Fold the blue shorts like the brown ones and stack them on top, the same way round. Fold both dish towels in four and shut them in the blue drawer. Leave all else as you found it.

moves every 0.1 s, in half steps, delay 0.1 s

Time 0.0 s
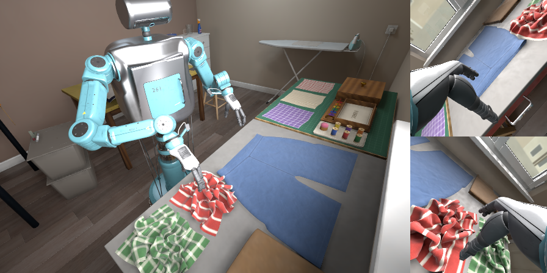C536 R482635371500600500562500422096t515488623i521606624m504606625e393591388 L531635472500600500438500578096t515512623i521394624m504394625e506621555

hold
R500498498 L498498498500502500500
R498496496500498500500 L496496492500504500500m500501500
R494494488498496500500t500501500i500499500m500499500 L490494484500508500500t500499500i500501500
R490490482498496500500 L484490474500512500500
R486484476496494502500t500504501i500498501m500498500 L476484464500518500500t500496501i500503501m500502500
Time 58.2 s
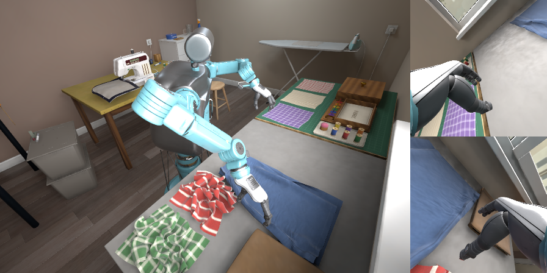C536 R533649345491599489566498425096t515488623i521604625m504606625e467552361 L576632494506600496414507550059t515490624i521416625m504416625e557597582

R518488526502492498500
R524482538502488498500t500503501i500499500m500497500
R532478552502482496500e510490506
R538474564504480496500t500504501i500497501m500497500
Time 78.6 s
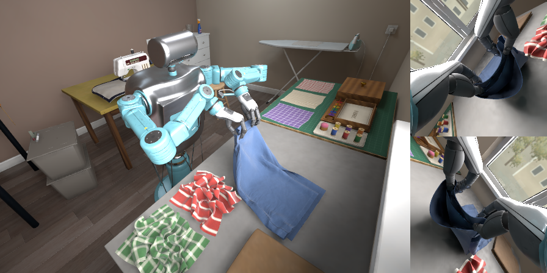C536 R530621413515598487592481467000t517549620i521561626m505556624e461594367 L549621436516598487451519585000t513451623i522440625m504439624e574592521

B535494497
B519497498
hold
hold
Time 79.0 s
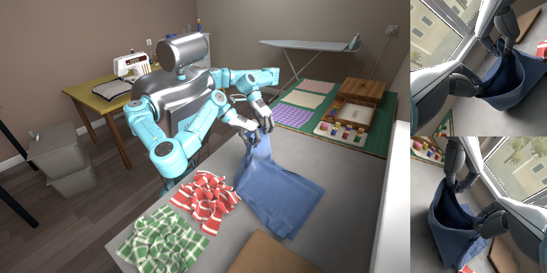C536 R539622399514598487592482466000t517549620i521561626m505556624e470594355 L559621422515598488452518586000t513451623i522440625m504439624e584592508

hold
hold
hold
hold
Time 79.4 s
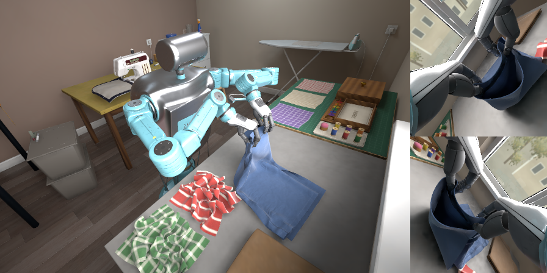C536 R539621400515598486592481466000t517549620i521561626m505556624e469594355 L558621423515598488452518586000t513451623i522440625m504439624e583592508

hold
hold
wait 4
R502500498 L504502498
R506502494 L508502494
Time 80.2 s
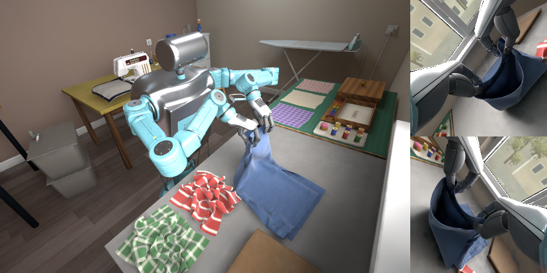C536 R539621400515598486592481466000t517549620i521561626m505556624e469594355 L558621423515598488452518586000t513451623i522440625m504439624e583592508

R514504486502502502500 L516504486502500502500
R520506480 L522506480502502502500
R526508474502504502500 L530510474502502502500
R530510468504504502500 L536512470502502504500
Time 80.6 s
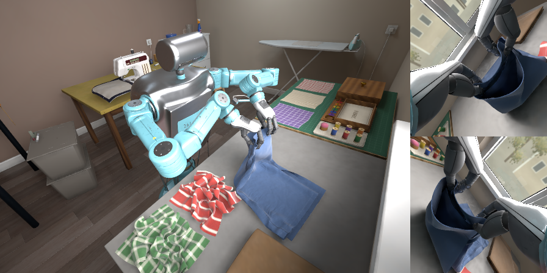C536 R542622397514598487592483465000t517549620i521561626m505556624e469595355 L562622420514598489453517586000t513451623i522440625m504439624e583593508

R534512466504504504500 L538512466502502504500
R534514464504506504500 L538514464502502504500
R534514464504506502500t503527484 L540516466502502504500
R534516464504504502500 L540516466502502504500
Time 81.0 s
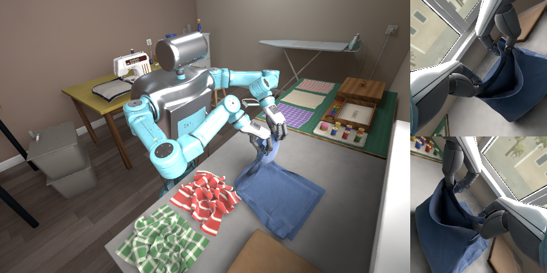C536 R549625390510599490591487461000t517549620i521561626m505556624e469596355 L570625413511599490453513587000t513451623i522440625m504439624e583595505

R534516464504504502500 L538516464502500502500
R534518462504504504500m500490495e506500504 L538518462504500502500e498500476
R532518460502504504500 L538520462504500504500
R532520462502506504500 L536520464504500504500
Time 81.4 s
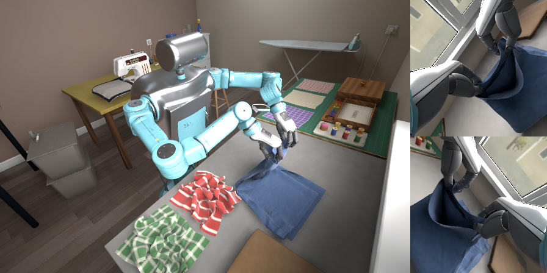C536 R556629383507599493590490458000t517549620i521561626m504557624e470597356 L578629405508599493454510588000t513451623i522440625m504439624e583596501

R532522462504506504500 L536522464502500504500
R532524462504504502500i499470486 L536522464502500504500
R530524464504504502500 L534524464504500504500
R528526464502504504500 L534524466504498502500
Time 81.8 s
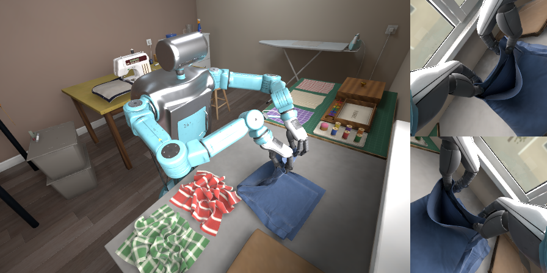C536 R563634375505600496589494454000t517549620i521561626m504556624e473599358 L585634397504600495454506588000t513451623i522440625m504439624e582597494

R528528464502504504500t504527483 L534528468502498502500
R528532466502506502500m501490495 L534530468502498502500
R526534466502506502500 L532534468502498502500
R526536466502504502500 L532536470502498502500
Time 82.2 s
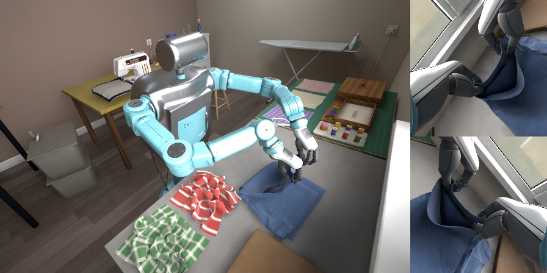C536 R569640368502600498587497451000t517549620i521561626m504556624e476601361 L591640390502600498453503588000t513451623i522440625m504439624e579599487

R526536468502504502500 L532536472502498502500
R526538470502504502500 L530536472502498502500
R524540470 L528538474
R522538472500502500500 L526538476
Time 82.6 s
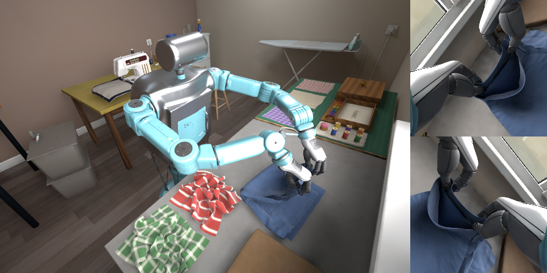C536 R575647362500600500586500449000t517549620i521561626m504556624e480603365 L597647384500600499452500588000t513451623i522440625m504439624e576602478

R518532476 L522532480
R514528480m501490495 L518526484
R508520486 L514520490
R506512492 L508512496
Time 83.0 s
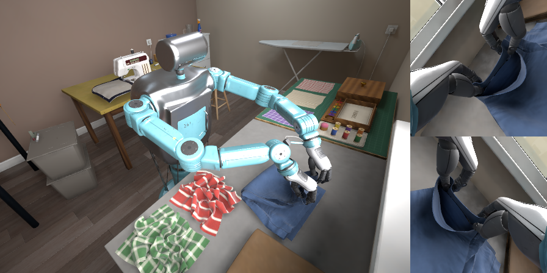C536 R579654358500600500586500449000t517549620i521561626m504556624e484605370 L601654380500600499452500588000t513451623i522440625m504439624e572604472

R502506496t503528483 L506504500
hold
hold
Rm501489495 L502500502502500500500
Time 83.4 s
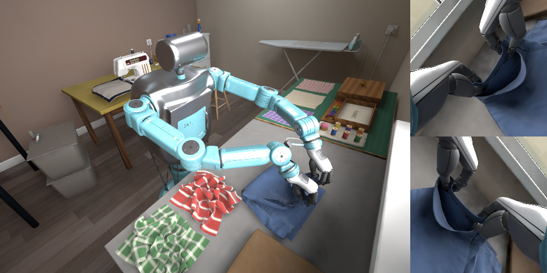C536 R579655357501600500586500449000t517549620i521561626m504556624e485606371 L602655379500600499452501588000t513451623i522440625m504439624e571605471

Ri498469485
hold
hold
R500502496t503529482 L504502498
R502506494 L506504496
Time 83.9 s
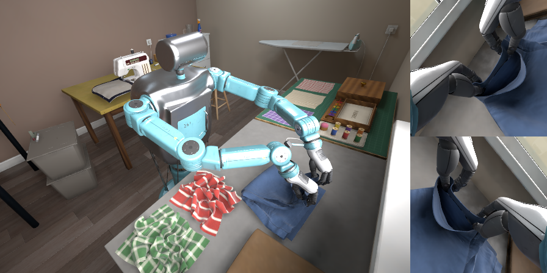C536 R579655357501600500586499449000t518549621i522561626m504555624e485606371 L602655379500600500452500588000t513451623i522440625m504439624e571605470

R506510492500502502500 L508510492
R508514490 L510514490500502498500
R510516488500502500500 L510516488
R508518488500502500500 L510516486
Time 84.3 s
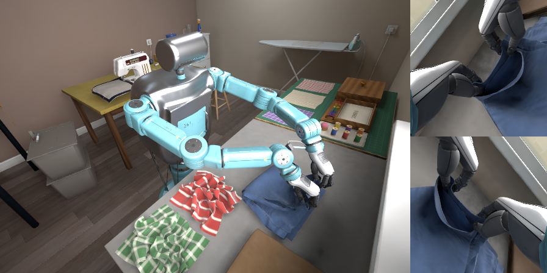C536 R581658356500600500585500448000t518549621i522561626m504555624e487606373 L603658377500600500453500588000t513451623i522440625m504439624e569605467

R508518490500504500500 L510516488500502500500
R508518492e516492520 L510516490
R506514494e512490514 L508514492500502498500
R502506496498502500500e508494508 L506508494500502498500
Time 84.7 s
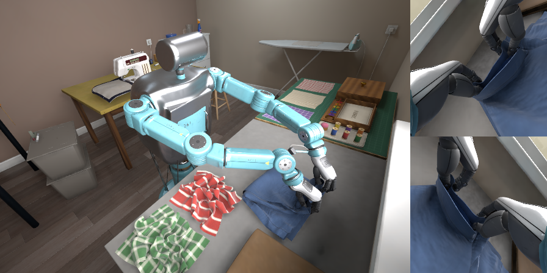C536 R582661354500600500584500446000t518549621i522561626m504555624e490606378 L605661375500600500454500589000t513451623i522440625m504439624e564606462

R500504498e504498504 L504504498
Re502500500
hold
hold
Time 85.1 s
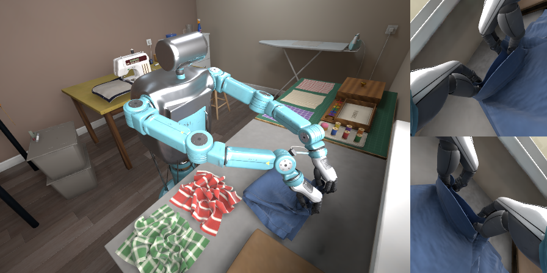C536 R583662353500600500584500445000t518549621i522561626m504555624e491605379 L606662374500600500454500589000t513451623i522440625m504439624e562606460

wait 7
Rt503528482i497469485
Rt501520489i497475489m501492496 Lt506475486i498521491m501511496
Rt499501499i498487496m501499499 L502500500498500500500t503496497i499510497m500506499
R502502498498500498500t497487503i498497499m501504501 L502500500498500498500t502513501i499501500m500502501
Rt495486503 L504500498498500498500t502514501i498501501m500502501
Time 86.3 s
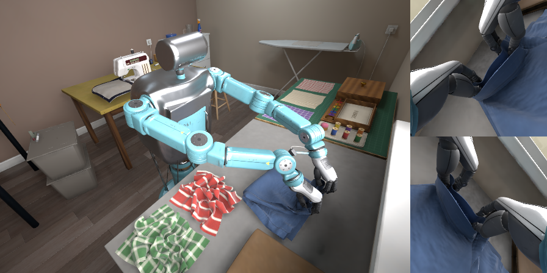C536 R583662353500600500584500445000t519548621i526560626m504554624e491605379 L606662374501600500454501589000t514452623i523441625m504440625e563606460

R502500496498500498500t496481503i497503499m500509501 Lt502517501i498495501m500496501
R504500496498500498500t497487502i498502499m500504501 L504500496498500498500t501511500i499499500m500499500
R506500494496500496500t498485501i499506500m500506500 L506500494496500496500t500514499i500494499m500494499
R506500492496500494500t499489500i501504500m500503500 L508500494494500496500t499511499i501496500m500496500
